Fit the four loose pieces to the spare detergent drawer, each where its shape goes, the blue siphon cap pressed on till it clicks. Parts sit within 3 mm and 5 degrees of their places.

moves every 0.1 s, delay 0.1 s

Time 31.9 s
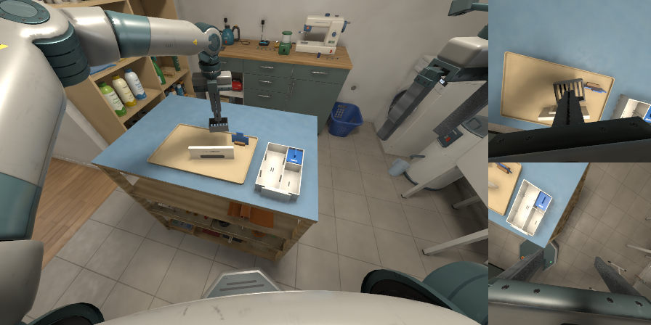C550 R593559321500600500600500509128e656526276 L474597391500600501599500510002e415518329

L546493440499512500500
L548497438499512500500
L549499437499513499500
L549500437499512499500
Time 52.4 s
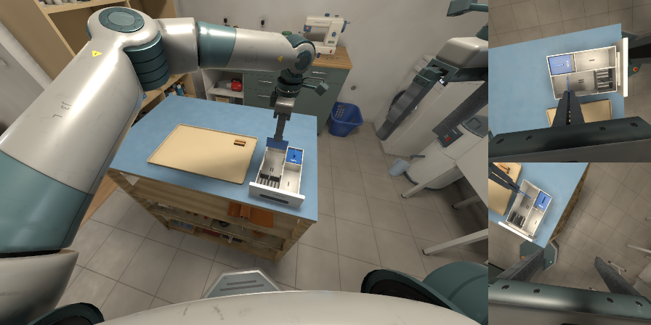C550 R593559322500600500600500509128e655526277 L530600362500600500470500405003e450522332

hold
hold
hold
L499499498
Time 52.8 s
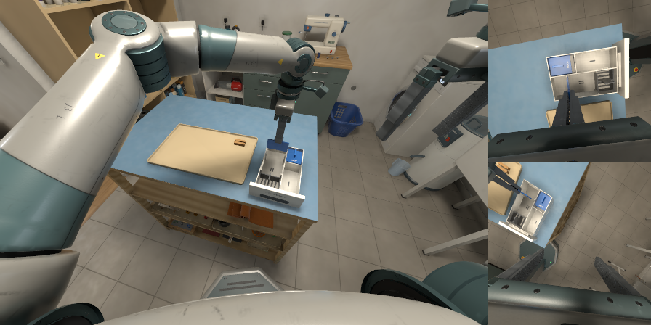C550 R593559322500600500600500509128e656526277 L531601362500600500470500405003e451522333

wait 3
L499503499
L499508499
L499512499500500501500
L499513499
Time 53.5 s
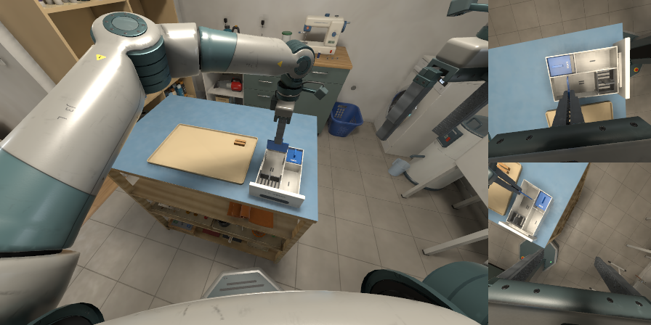C550 R593559322500600500600500509128e656526277 L531602362500600500470500405003e451523333

L499513499
L499514498
L499515498
L499517499
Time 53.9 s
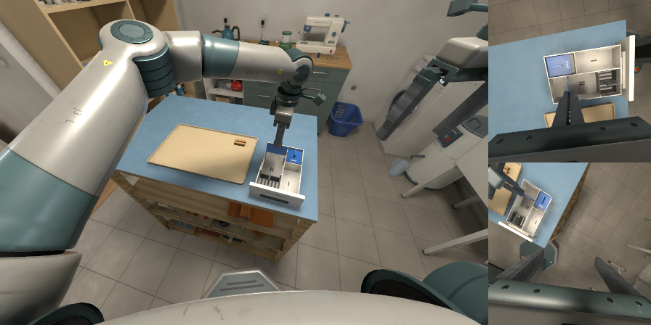C550 R593559322500600500600500509128e656526277 L531607362499600500470500405003e451525333

L498518499
L498519499
L499519499
L499518499
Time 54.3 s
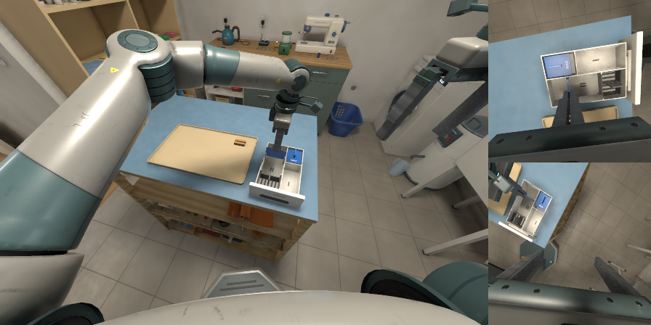C550 R593559322500600500600500509128e656526277 L530612362499600500470500405003e452529334

L499515499
L499511499
L499508499
L499505498
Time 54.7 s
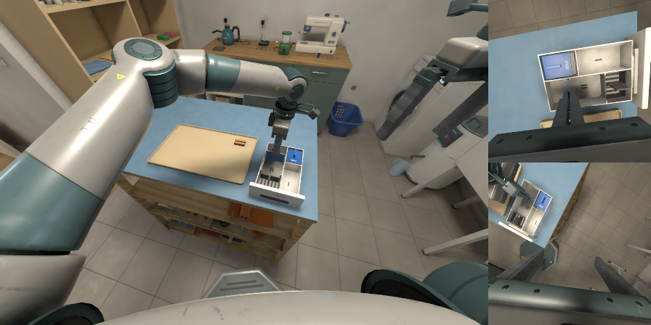C550 R593559322500600500600500509128e656526277 L531617362499600500470500405003e452532334

hold
hold
L499500499
hold
hold
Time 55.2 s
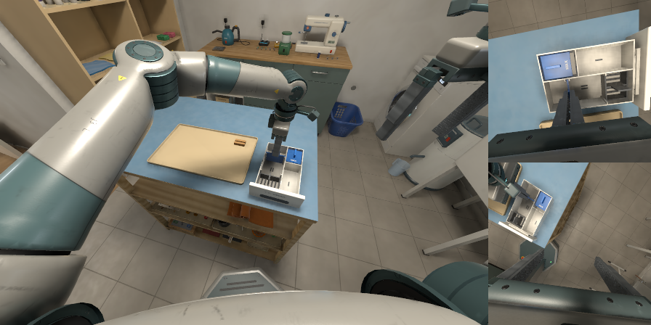C550 R593559322500600500600500509128e656526277 L531618362499600500470500405003e452532335

L499500499500500500526
hold
hold
hold
L499492499
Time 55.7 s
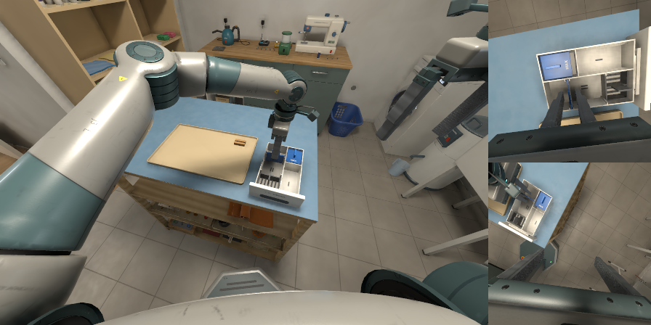C550 R593559322500600500600500509128e656526277 L530619362499600500470500405029e452533335

L499481499
L499465499e501480496
L499451499e501472494
L499440499e501467492
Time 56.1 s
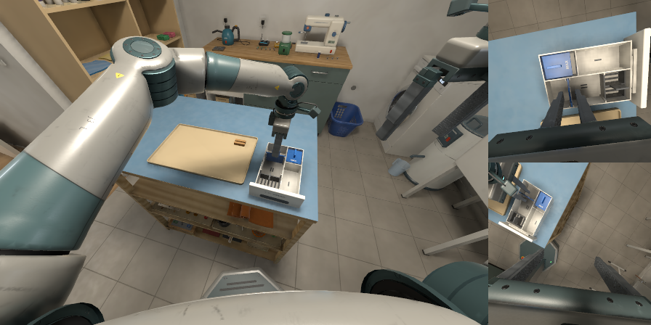C550 R593559322500600500600500509128e656526277 L531614362499600500470500405029e452530334

L499435498e501466491
L499439498
L499449498
L499464498
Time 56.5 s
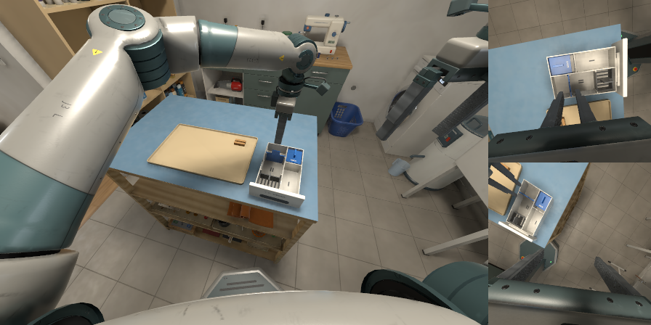C550 R593559322500600500600500509128e656526277 L530596362500600500470500405029e451520332

hold
hold
L499496499
hold
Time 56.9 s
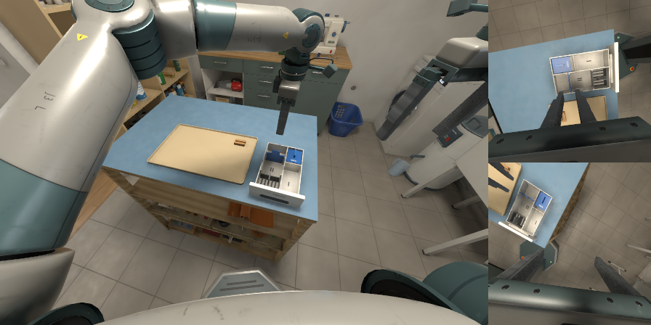C550 R593559322500600500600500509128e656526277 L530588362499600500470500405029e451515330

hold
hold
hold
hold
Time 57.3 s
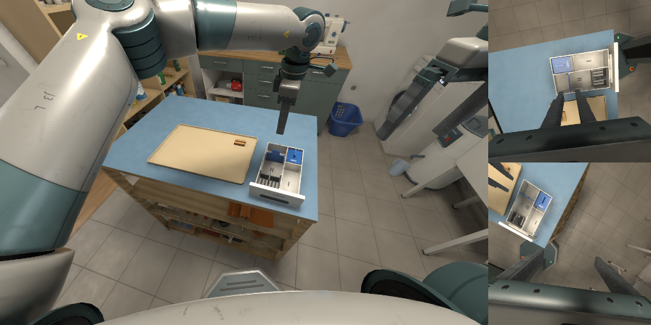C550 R593559322500600500600500509128e656526277 L531587362499600500470500405029e452515330

hold
hold
hold
hold
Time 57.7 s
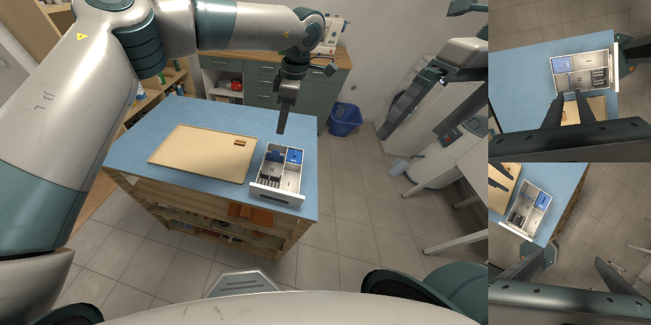C550 R593559322500600500600500509128e656526277 L531587362499600500470500405029e452515330

done
